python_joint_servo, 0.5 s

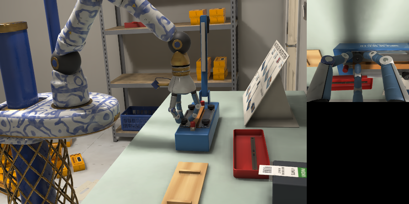R joints 24 34 18 102 -14 46 -59, 519 -83 965, 0 0 -100, 50 87 0, 31, tips 0 -24 147, 20 12 147, -20 12 146. Torso joints 595. Base. Camera 763 -1236 1367, -28 92 -28, 96 27 -7
arm.servo_j([0.421, 0.588, 0.313, 1.788, -0.238, 0.802, -1.038])
arm.gripper.move(0.031)
arm.move_thumb(0.000, -0.024, 0.147)
arm.move_index(0.020, 0.012, 0.147)
arm.move_middle(-0.020, 0.012, 0.146)
torso.move(0.595)
base.move(0.000, 0.000, 0.000)

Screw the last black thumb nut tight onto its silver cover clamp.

arm.servo_j([0.629, 0.655, 0.591, 1.792, -0.465, 0.836, -2.010])
arm.gripper.move(0.021)
arm.move_thumb(0.000, -0.019, 0.147)
arm.move_index(0.015, 0.009, 0.147)
arm.move_middle(-0.016, 0.010, 0.146)
